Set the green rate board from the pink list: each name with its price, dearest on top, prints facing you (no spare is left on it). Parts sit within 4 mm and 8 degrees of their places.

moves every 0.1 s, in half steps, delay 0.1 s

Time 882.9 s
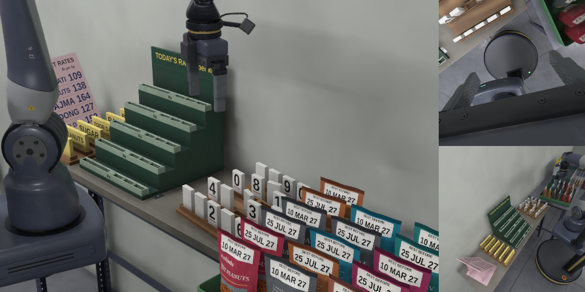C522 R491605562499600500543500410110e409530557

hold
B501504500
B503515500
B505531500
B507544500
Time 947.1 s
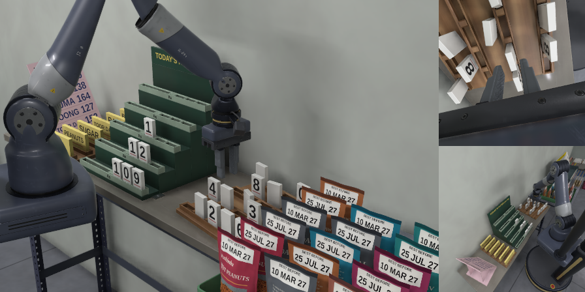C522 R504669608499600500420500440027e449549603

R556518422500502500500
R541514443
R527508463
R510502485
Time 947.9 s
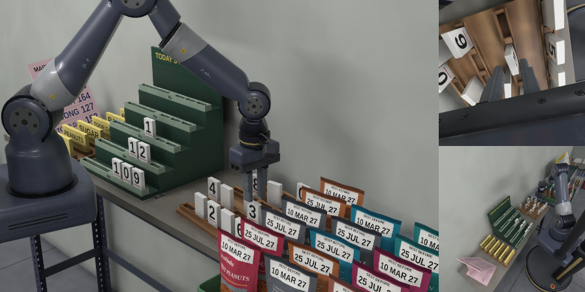C522 R516673593500600500420500441027e456555596

hold
R496498503
hold
hold
hold
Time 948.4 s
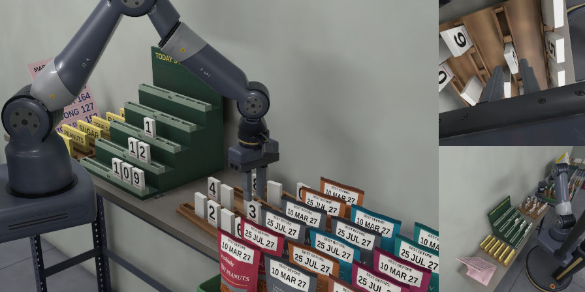C522 R515673593500600500420500441027e456554596

R500512500
R500524500
R500528498
R500526498
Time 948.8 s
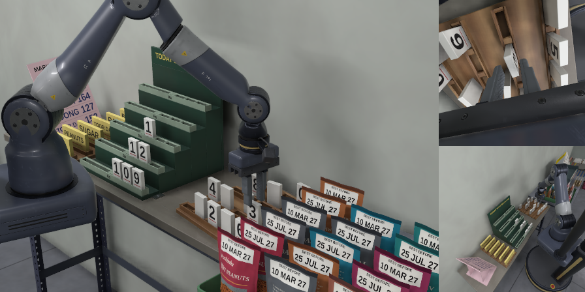C522 R516676593500600500420500441027e457556596

R498520500
R498512500
R498506500
hold
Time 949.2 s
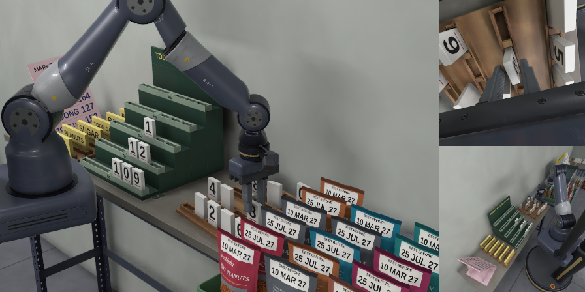C522 R516681593500600500420500441027e460558596

hold
R498498500500498500473
hold
hold
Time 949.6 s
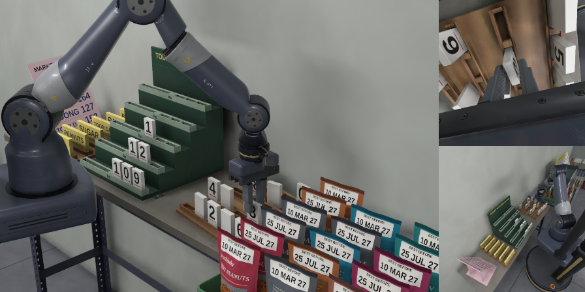C522 R516681593500600500420500440014e460558596

hold
hold
hold
R500490500
R500472500
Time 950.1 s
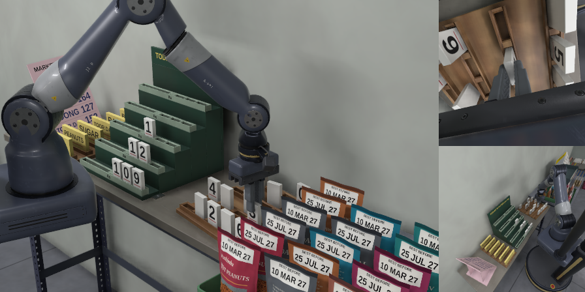C522 R515681593500600500420500440011e460558596

R498448500
R498422500
R496416503
R491428511
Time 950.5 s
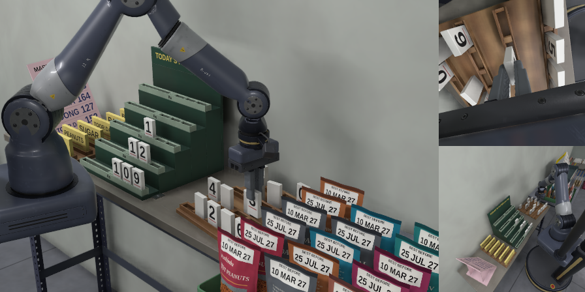C522 R516668593500600500420500440011e452551597

R476446529
R457456553
R443466572
R438474579
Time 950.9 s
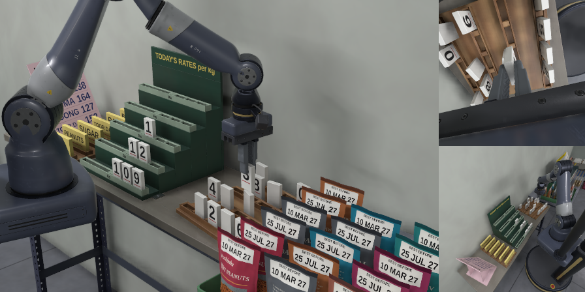C522 R509657602500600500420500440011e442544601

R435480583
R433484586502498500500
R433488586502496500500
R433488584502494502500
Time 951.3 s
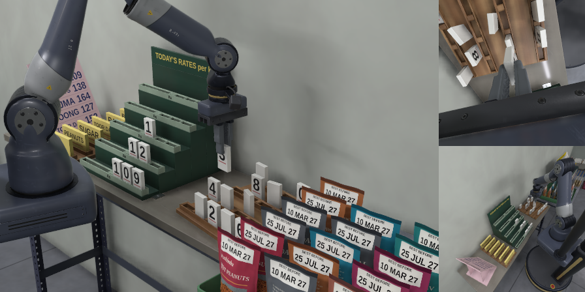C522 R495653619500600500421500439011e431538608

R433490584502494502500
R435492585502494500500
R435494585500494500500
R433496586500494502500
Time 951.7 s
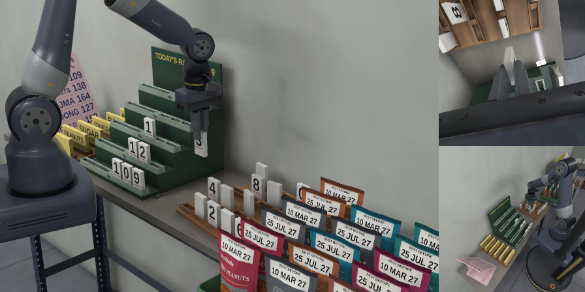C522 R483651635500600500423500436011e424536612

R435498585502494502500
R435500585
R435500585502498500500
R438502581
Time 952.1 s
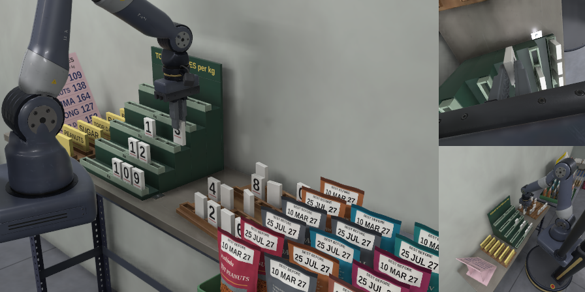C522 R468651654500600499426499433011e418535617

R447502568502498502500
R464504548
R478504528
hold
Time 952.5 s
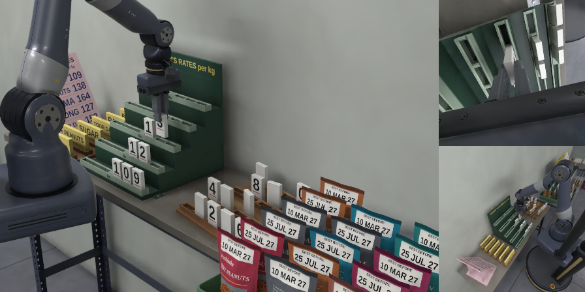C522 R457651669499600499427499432011e415536623

hold
R502498498
hold
hold
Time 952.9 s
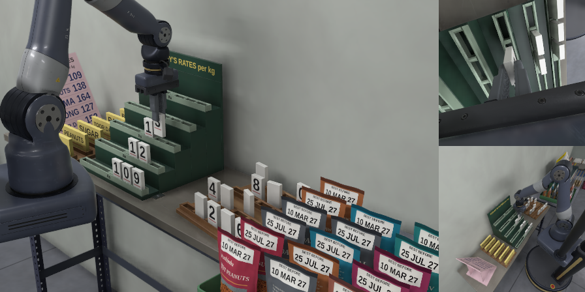C522 R456651670499600500427499432011e415536623

hold
R500500496
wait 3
R502502498
R502506500
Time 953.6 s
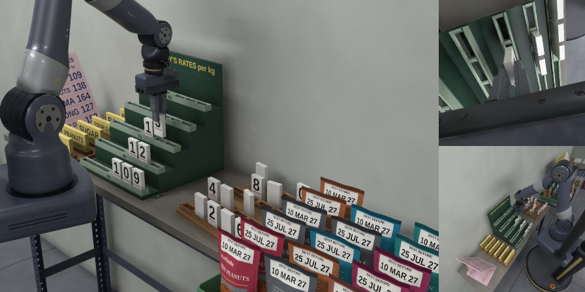C522 R456652670499600500427499432011e415536623

R500508500
R500510500498500498500
R500512498
R498510500
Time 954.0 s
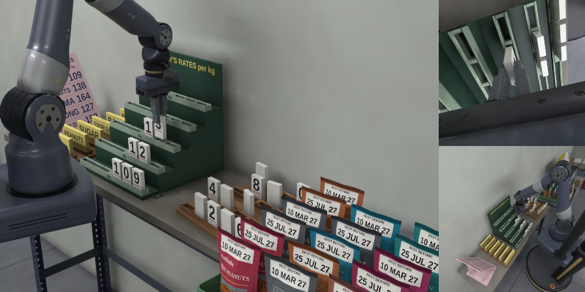C522 R456654670500600499427499432011e416537625

R498510500
R500510498
R500510498
R500510498
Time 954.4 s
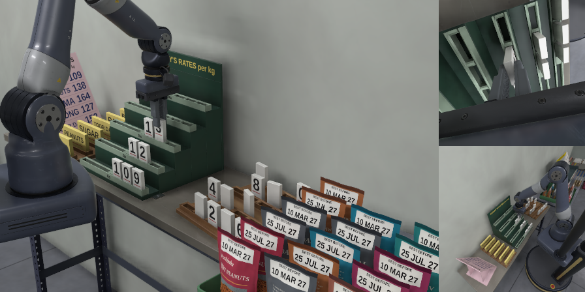C522 R456656670500600499427499432011e417537626

R500510498
R500510498
R498508498
hold
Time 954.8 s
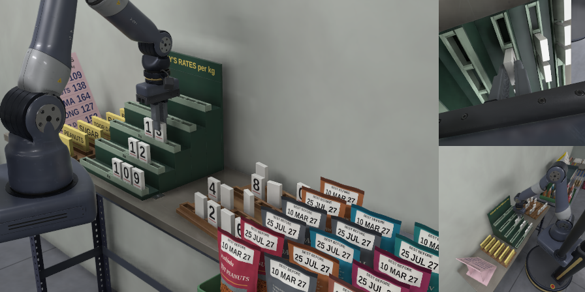C522 R456659670500600499427499432011e418538627

hold
R500498498
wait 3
R500500498500500500516
hold
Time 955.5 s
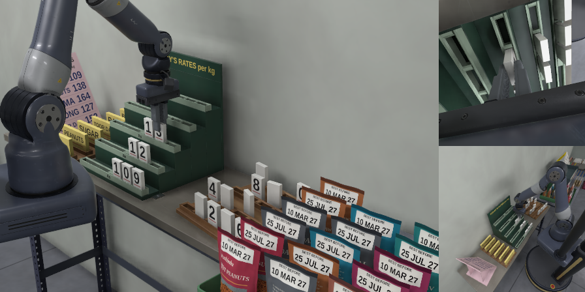C522 R456659670500600499427499432013e418538627

hold
hold
R500494498
R500482498
